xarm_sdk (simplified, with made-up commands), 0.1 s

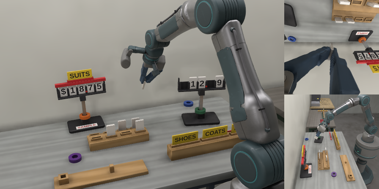R 721 -56 248, 53 -4 -85, 41 89 21, 6. Base. Camera -397 604 747, 79 -46 -40, -52 -86 -4
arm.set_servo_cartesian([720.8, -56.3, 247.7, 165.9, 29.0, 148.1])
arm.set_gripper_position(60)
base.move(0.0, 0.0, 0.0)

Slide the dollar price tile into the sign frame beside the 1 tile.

arm.set_servo_cartesian([716.2, -77.7, 256.6, 161.8, 24.9, 135.7])
arm.set_gripper_position(0)
base.move(-0.1, -0.1, 0.0)
